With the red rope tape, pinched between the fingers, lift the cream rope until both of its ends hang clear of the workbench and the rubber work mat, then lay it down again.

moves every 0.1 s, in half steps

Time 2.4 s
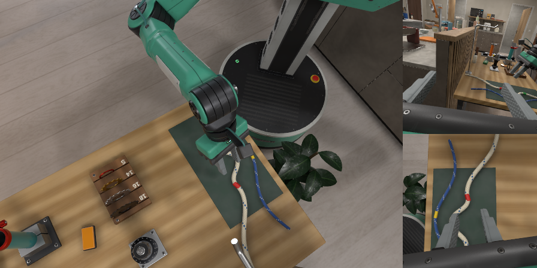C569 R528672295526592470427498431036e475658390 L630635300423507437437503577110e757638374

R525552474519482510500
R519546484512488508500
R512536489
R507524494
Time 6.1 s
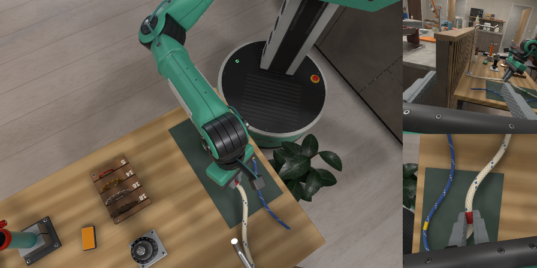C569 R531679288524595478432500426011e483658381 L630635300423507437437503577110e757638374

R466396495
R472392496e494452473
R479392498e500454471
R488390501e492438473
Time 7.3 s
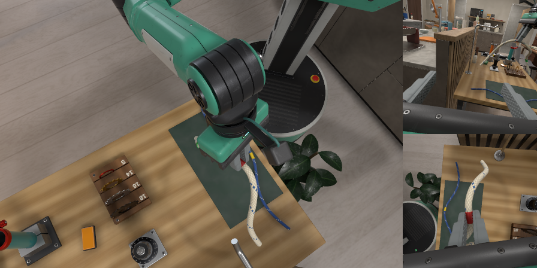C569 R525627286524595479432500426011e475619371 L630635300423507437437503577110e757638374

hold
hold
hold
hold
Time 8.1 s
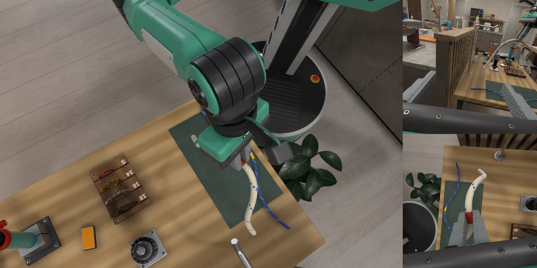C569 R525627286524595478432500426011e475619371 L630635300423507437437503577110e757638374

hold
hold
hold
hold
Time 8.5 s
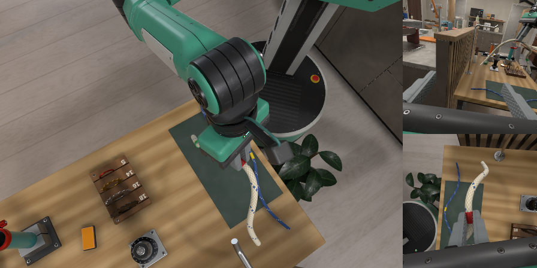C569 R525627286524595478432500426011e475619371 L630635300423507437437503577110e757638374

hold
hold
hold
hold
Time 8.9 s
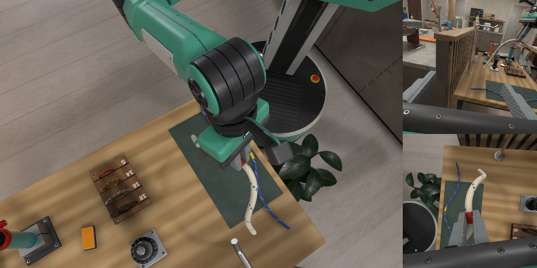C569 R525627286524595478432500426011e475619371 L630635300423507437437503577110e757638374

hold
hold
hold
hold
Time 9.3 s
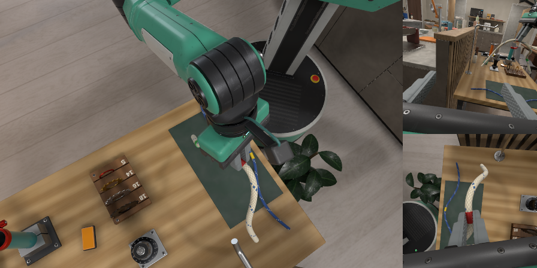C569 R525627286524595478432500426011e475619371 L630635300423507437437503577110e757638374

hold
hold
hold
hold
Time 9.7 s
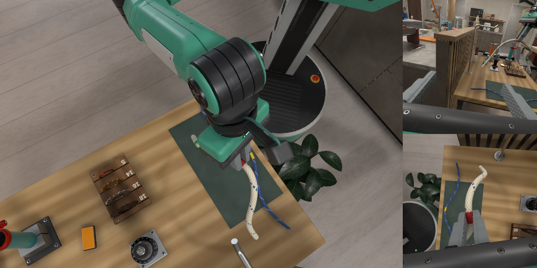C569 R525627286524595478432500426011e475619371 L630635300423507437437503577110e757638374

hold
hold
hold
hold
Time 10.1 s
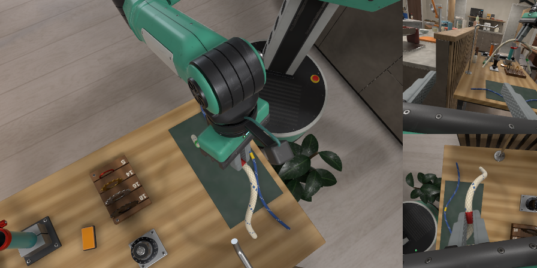C569 R525627286524595478432500426011e475619371 L630635300423507437437503577110e757638374

hold
R498518502500498500500
R498542502500496500500
R498566502500492500500
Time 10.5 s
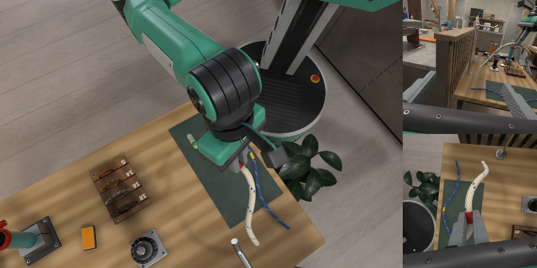C569 R525633286524595479434500425011e474621372 L630635300423507437437503577110e757638374

R500580502500490500500
R500590502498490500500
R498596502498492500500
R499596504500492500500
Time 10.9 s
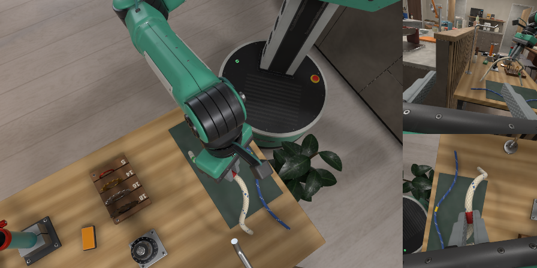C569 R525653286526595481439500420011e473630376 L630635300423507437437503577110e757638374

R501596504500492500500
R503598503
R503596505500498500500
R502588508
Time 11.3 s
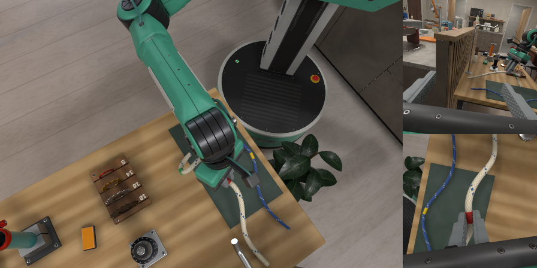C569 R526673287527595482442501418011e473639380 L630635300423507437437503577110e757638374

R502580510
R506570511
R507558513
R507546515
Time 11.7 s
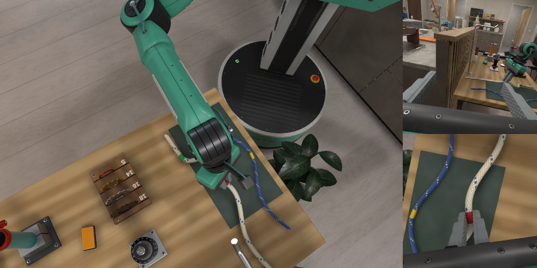C569 R527687289527595482442501418011e473646383 L630635300423507437437503577110e757638374

R507538515
R506526509
R503518505
hold
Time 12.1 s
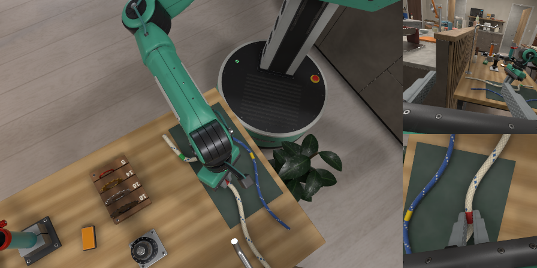C569 R528694291527595482442501419011e474648385 L630635300423507437437503577110e757638374

hold
hold
R498498502500500500519
hold
hold
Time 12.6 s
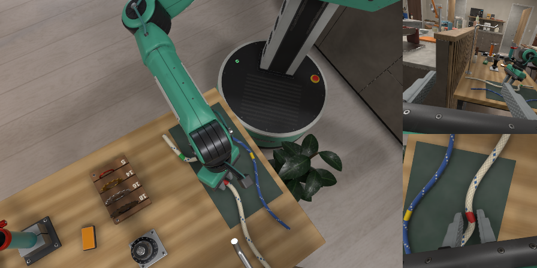C569 R528694291527595482442501419024e474649385 L630635300423507437437503577110e757638374

R500498502
R497486505
R491466508
R484438512498500500527
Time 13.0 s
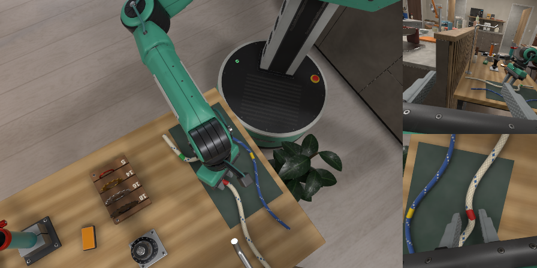C569 R527692291527595482442501419030e473647385 L630635300423507437437503577110e757638374

R478414519
R472400522500500500540
R472394522502500500526
R476408520502500500532
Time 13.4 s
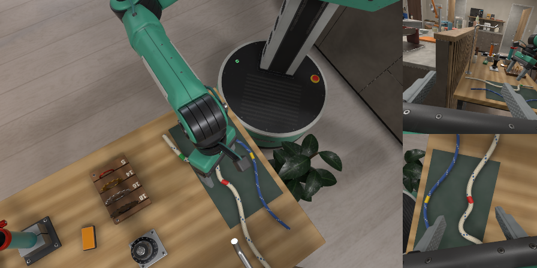C569 R522671295526595481442500419083e467639387 L630635300423507437437503577110e757638374

R481428516
R486454511
hold
hold
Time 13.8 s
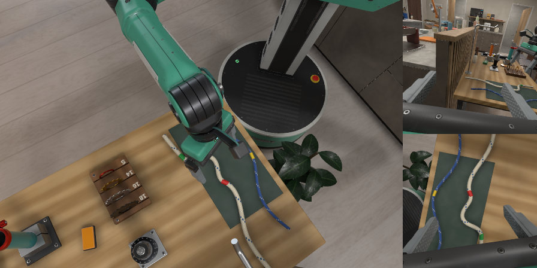C569 R519660297526595482442500419110e466634388 L630635300423507437437503577110e757638374

R500500502
hold
hold
hold
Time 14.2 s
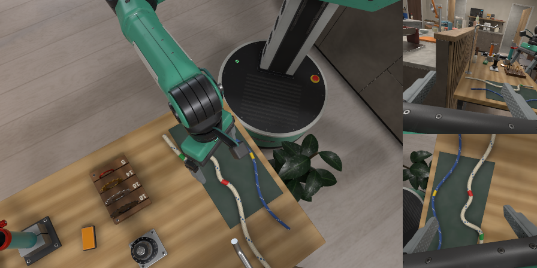C569 R519661297526595482442500419110e466635388 L630635300423507437437503577110e757638374

R500498502
hold
hold
hold
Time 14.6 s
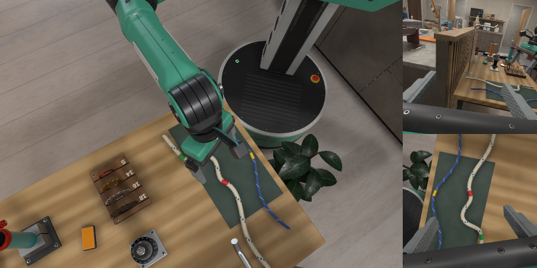C569 R519661297526595482442500419110e466635388 L630635300423507437437503577110e757638374

done
